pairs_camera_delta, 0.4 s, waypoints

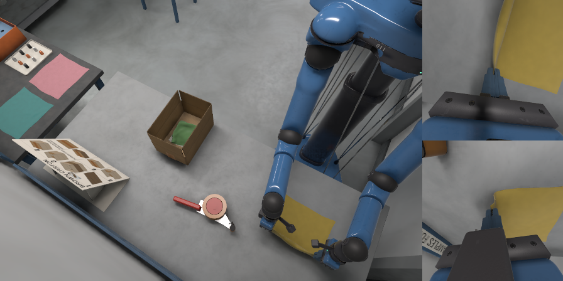R 243 362 1113, 11 63 77, 54 -69 48, 3. L 425 462 1056, -19 48 86, 49 -71 51, 3. Base. Camera 1239, -5 -43 -90

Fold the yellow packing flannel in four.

R: position x=+17 y=-37 z=-15 rotation rx=-5.9 ry=-2.7 rz=+2.9 grip=+3 | L: position x=+17 y=-37 z=-14 rotation rx=-6.2 ry=-3.7 rz=+0.4 grip=+2 | base forward=+0 left=+0 turn_left=+0.0
